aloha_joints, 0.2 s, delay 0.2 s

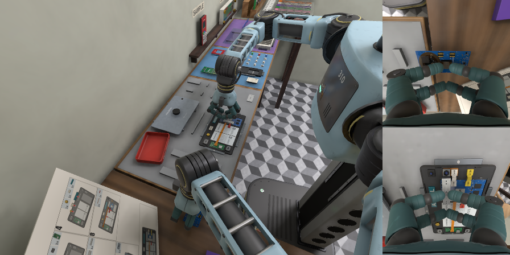R joints 81 39 -93 115 -99 82 83, 399 -83 19, 0 6 -100, -99 12 1, 3, tips 19 -9 109, 19 10 109, -19 6 107, -19 -6 107. L joints 76 79 -85 123 -103 78 129, 416 304 31, 14 -1 -99, 12 99 1, 8, tips 19 12 109, 19 -12 109, -19 -6 107, -19 6 107. Torso joints 617. Base. Camera 318 499 586, 24 -64 -73, -95 -30 -5
[1.325, 1.371, -1.485, 2.155, -1.793, 1.362, 2.251, 0.07, 0.019, 0.012, 0.109, 0.019, -0.012, 0.109, -0.019, -0.006, 0.107, -0.019, 0.006, 0.107, 1.422, 0.679, -1.616, 2.008, -1.725, 1.430, 1.455, 0.03, 0.019, -0.009, 0.109, 0.019, 0.010, 0.109, -0.019, 0.006, 0.107, -0.019, -0.006, 0.107, 0.617, 0.000, 0.000, 0.000]

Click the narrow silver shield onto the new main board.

[1.324, 1.372, -1.485, 2.154, -1.792, 1.361, 2.250, 0.00, 0.019, 0.007, 0.106, 0.019, -0.006, 0.105, -0.019, -0.002, 0.105, -0.019, 0.002, 0.105, 1.405, 0.647, -1.624, 1.979, -1.748, 1.411, 1.460, 0.00, 0.019, -0.006, 0.106, 0.019, 0.002, 0.104, -0.019, 0.003, 0.105, -0.019, -0.003, 0.105, 0.617, 0.000, 0.000, 0.000]
